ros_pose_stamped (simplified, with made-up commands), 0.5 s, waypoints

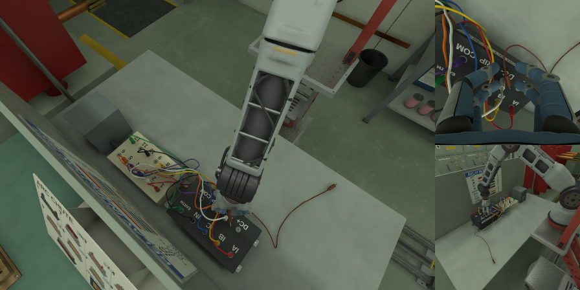R 723 170 154, 0 0 -100, -57 82 0, 26, tips 19 -21 147, 18 21 147, -18 21 146, -18 -21 146. Base. Camera 862 221 830, -36 -28 -89, -64 77 1
pose: {position: {x: 0.7230, y: 0.1697, z: 0.1537}, orientation: {x: -0.298, y: 0.955, z: 0.000, w: 0.002}}
gripper: {position: 0.0258}
thumb: {thumb_x: 0.0186, thumb_y: -0.0208, thumb_z: 0.1466}
index: {index_x: 0.0184, index_y: 0.0210, index_z: 0.1468}
middle: {middle_x: -0.0184, middle_y: 0.0207, middle_z: 0.1464}
ring: {ring_x: -0.0184, ring_y: -0.0212, ring_z: 0.1464}
base: {forward: 0.0000, left: 0.0000, turn_left: 0.000}

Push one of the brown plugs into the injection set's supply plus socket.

pose: {position: {x: 0.7249, y: 0.1705, z: 0.1287}, orientation: {x: -0.298, y: 0.955, z: 0.000, w: 0.002}}
gripper: {position: 0.0222}
thumb: {thumb_x: 0.0186, thumb_y: -0.0186, thumb_z: 0.1464}
index: {index_x: 0.0184, index_y: 0.0185, index_z: 0.1466}
middle: {middle_x: -0.0184, middle_y: 0.0187, middle_z: 0.1463}
ring: {ring_x: -0.0184, ring_y: -0.0192, ring_z: 0.1463}
base: {forward: 0.0000, left: -0.0001, turn_left: 0.000}
